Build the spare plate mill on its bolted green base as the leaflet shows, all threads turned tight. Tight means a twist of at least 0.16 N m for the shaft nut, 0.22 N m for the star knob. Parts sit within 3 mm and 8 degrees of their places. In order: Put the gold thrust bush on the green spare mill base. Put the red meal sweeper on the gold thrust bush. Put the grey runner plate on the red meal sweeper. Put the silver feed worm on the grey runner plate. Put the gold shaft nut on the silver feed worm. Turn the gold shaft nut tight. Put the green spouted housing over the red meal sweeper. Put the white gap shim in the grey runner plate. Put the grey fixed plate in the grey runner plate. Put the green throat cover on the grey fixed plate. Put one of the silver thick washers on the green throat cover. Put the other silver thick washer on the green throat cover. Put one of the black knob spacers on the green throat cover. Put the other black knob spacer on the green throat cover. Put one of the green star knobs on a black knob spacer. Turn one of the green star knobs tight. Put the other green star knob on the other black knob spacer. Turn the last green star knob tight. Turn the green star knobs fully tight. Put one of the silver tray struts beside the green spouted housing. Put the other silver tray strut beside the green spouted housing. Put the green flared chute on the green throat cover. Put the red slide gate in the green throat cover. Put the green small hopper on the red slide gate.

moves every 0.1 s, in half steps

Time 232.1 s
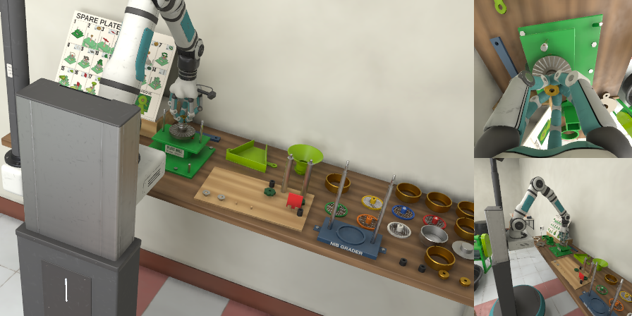C532 R487749694500600500400500495018t500482646i510486644m514508644r498517645l481505645e461618622

R502496501500584500500i484525484m475490485r502469482l533484480
R502494501500584500500i485527484m475492486r498469483l534478480
R505494504503576500500t500522486m477496489r497469484l535474480
R509494505503554500500i484514486m479497489r495472485
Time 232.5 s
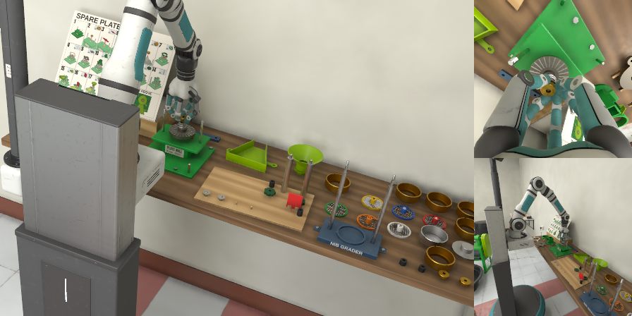C532 R485749694500600499414500550013t500480647i511502642m506509642r499512643l483511642e460618622

R507498498500474500500t500523486i480500486m489484486r507479485l527490485
Rt500524486l525489487
hold
hold
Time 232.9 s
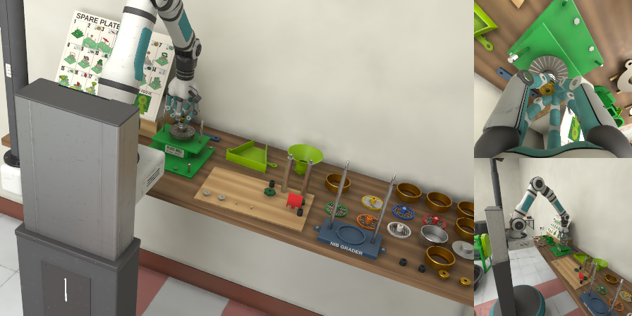C532 R485749694500600499409500541014t500478647i510502642m505509642r497512643l486511641e460618622

hold
R511500499502524501500l525489486
R510500501502552501500
R511500499501564498500
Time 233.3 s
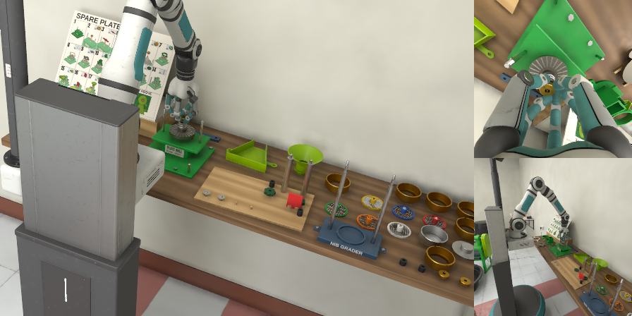C532 R484749694499600499418500557013t500479647i510497642m506507642r498513643l486512641e460618622

R511500499501560498500m489486487l524488487
R511500496500540500500l522487489
hold
Rm488490489l520486491
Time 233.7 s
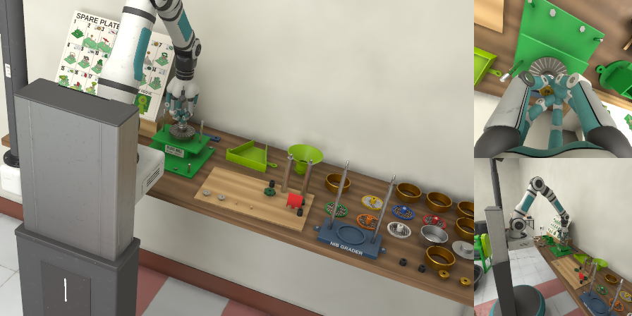C532 R484749694499600499438500579011t500482646i509493642m508504640r503514642l490514638e460618622

hold
hold
R501498498500500500500
hold
hold
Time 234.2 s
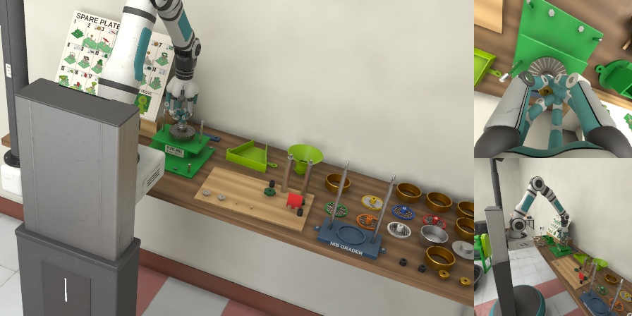C532 R484748694499600499439500579010t500482646i507492641m507503639r502513642l489513639e460618622

R507500498
R501498498500500500500
hold
Ri485511487
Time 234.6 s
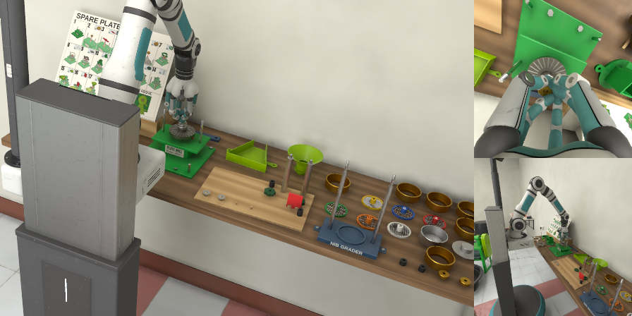C532 R483748694499600499439500579009t500482646i507492641m506502639r502513642l489513639e460618622

Rm488492491r505479486l519487490
R501498498500500500500i486511488r506479486
Ri487511488
Rm487492491r507479486l518487490
Ri488511488
Rt500517490i491508491m488494493r510484489l514492492
R510500498t500507497i499504497m493498497r506493496l503498498
R518502497501496498500t500499500i505500500m497501500r504500499l496500500
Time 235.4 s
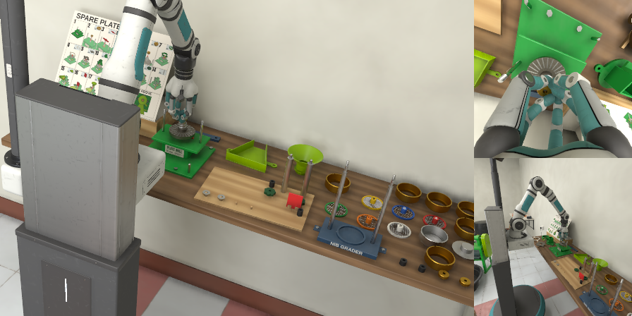C532 R483748694499600499440500580009t500482646i507491640m505502639r503515643l489513638e460618622

R518502497i505500501m497501500r503499499l494499502
R514502499i505500500r502498498l493498502
Rt500499500m495500499r502498498
Rt500497500i503500500m495502499r501499498l493496503
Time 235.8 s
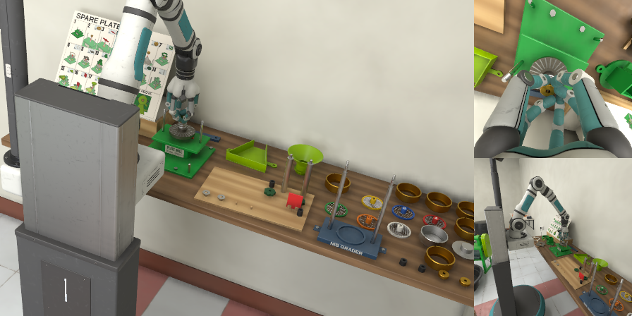C532 R485748694499600500438500579016t500480647i513490641m508504641r505518644l486514636e460618622

Rt500493499i508500502m499509500r495503499l488491506
R507504498500498500500t500492500i512500504m502515503r493506501l485483510
Rt500496500i512501504m503519504r489503502l483480511
Ri508501503m504518505r491502502l488476509
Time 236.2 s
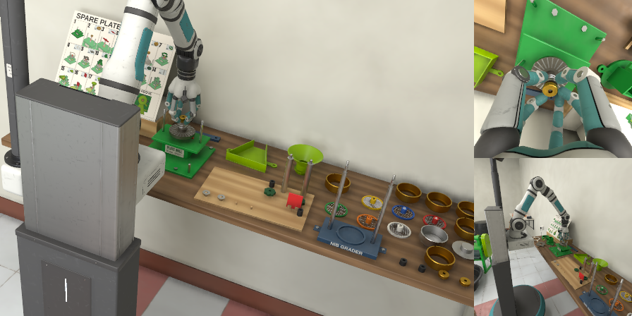C532 R486749694499600500438500579030t500473646i523491644m510516643r498523645l473501645e461618622

Ri504501502m501508503l496485503
Rm501500502r494500501l503496500
Rr495499501l505503499
Rm501497500r495499500
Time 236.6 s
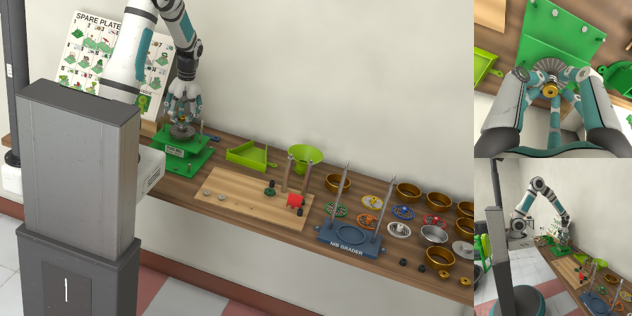C532 R486749694499600500438500578036t500473646i527491646m513523647r489522646l470489648e461618622

Rm501499500r497500500l503502499
Rr498500500
Ri499500500m501500500r498500500
Rm502500500
Rl501500500
hold
R503500497
Rm501500500r499501500
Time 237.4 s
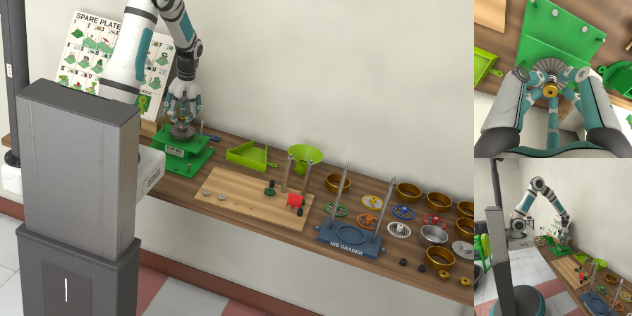C532 R486749694499600500438500578037t500473646i526492646m515522647r485521646l474491647e461618622

R503500497
hold
hold
R503496503t500501500m499499500r500499500l502501500
R506496505501500498500t500504500i496501500m498497500r502496500l504502500
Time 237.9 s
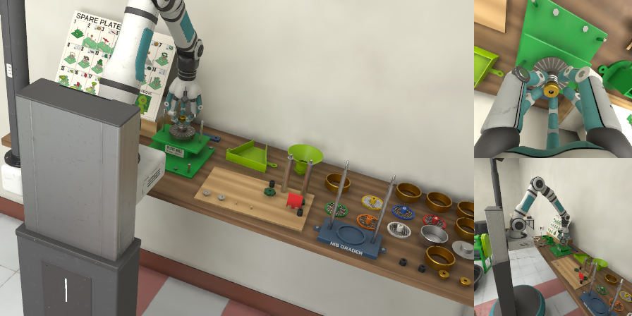C532 R486749694499600500438500578037t500474646i526492646m515521647r485522646l475492647e461618622

R505496504t500505500m497496500l505502500
Rt500505500m497496500l505502500
Rt500505500i496501500m497496500r503496500l505501500
Rt500505500i496501500m497496500l506501500
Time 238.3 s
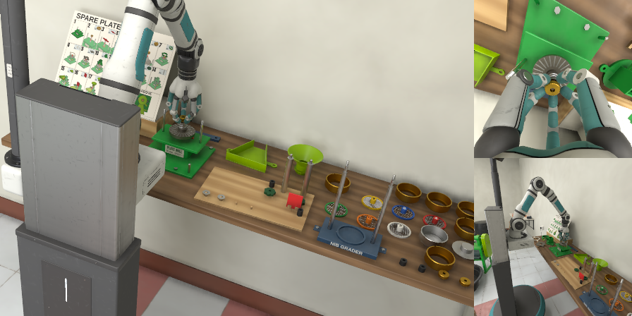C532 R486749695500600500438500578026t500479647i522493646m512517647r487518646l480494647e461619623

Rt500501500m497496500r503496500l506502499
Rt500499500i496502500m497495500r503496500l501500499
Ri496502500m500499499r500499500
Rt500502499i500500499m498497498r501499499l504501498
Rt500514493i485505491m489485489r510486490l520507489
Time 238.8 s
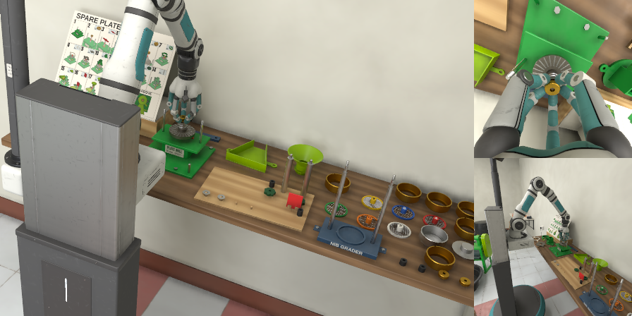C532 R486749695500600500438500578024t500479647i519494647m511515647r488516647l480493647e461619622

Rt500522487i474509481m482475479r518476480l531510479
Rt500523486i472510479m481473477r518475478l532510477
Ri472510480r518475479l532509477
hold
Rl532508477
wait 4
Rt500523485i472511479m481472475r518474477l534508475
Rt500525484i470512477m480470473r519473475l536509473
Rt500527481i467513473m479468469r521470471l539509468
Rt500529479i465513470m478466466r523469468l541510465
R503496497500504500500i465513471
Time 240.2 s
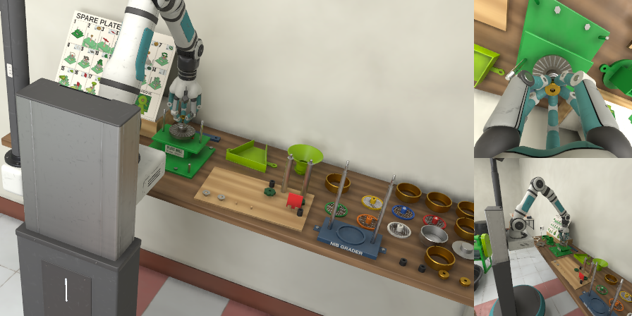C532 R487749695500600500438500578019t500482646i517494645m509514646r490514645l483495646e461619623

R501496496500518500500t500529480r522469469l540510466
R500496497500532500500i465514471l540509466
R500496497500540500500
R500496497500544500500i466516470m475468466l541506466
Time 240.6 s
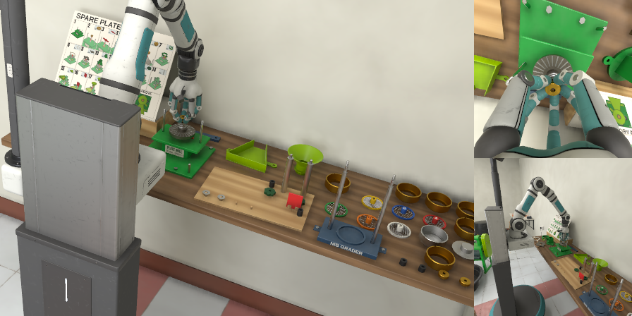C532 R487749695500600500454500589019t500482646i517491645m513512646r493515645l483498646e461619623

R498496496500544500500i466518470r517467470l541503467
R498496496500544500500i466521470m472470467l540500468
R498496496500544500500i467523470m470472467r513465471l540499468
R500496497500542500500i468523470m469472466r511464470l541500467
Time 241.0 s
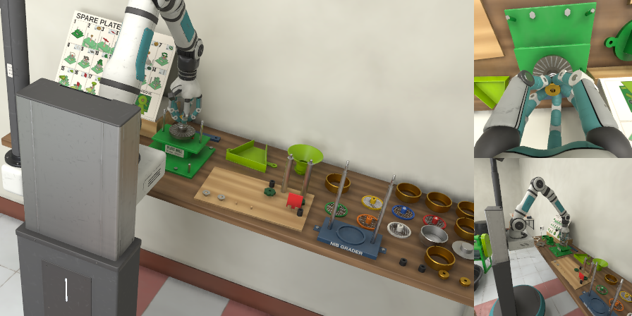C532 R487749695500600500484500599019t500482646i515491645m514509645r497517645l482499646e461619623

R500496497502528501500i469521471m469474467r511463470l543499465
Rt501528480i470522471m468476468r509462470l544496465
Rt501528480l544494465
Rt501529480i470523471m467477468r508461470l544493464
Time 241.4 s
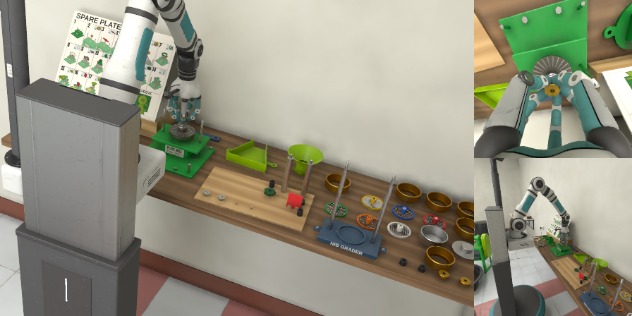C532 R486749695500600500495500600018t500482646i515491645m514508645r497517645l482500646e461619623

R503496497500504500500
R503496497500518500500t501529480i471524472m466478468r507460470l545493464
R503496497500536500500t501529479r507460469l545498463
R503496497502544501500t501529479m466478468l545497463
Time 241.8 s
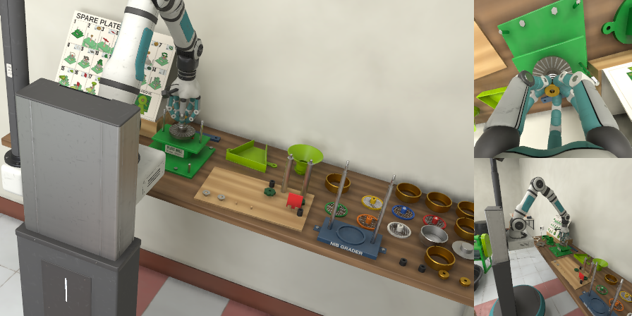C532 R485749695500600500507500600017t500483645i513498643m511508645r496518645l491482644e461619623

R508496499501542498500t500527480i469508473m475473468r517465468l529529470
R518496494500528500500t500526481i475504477m483474473l527531471
Ri476506477r513471474
Rt500522483i478510478m481480476r509472477l528525473
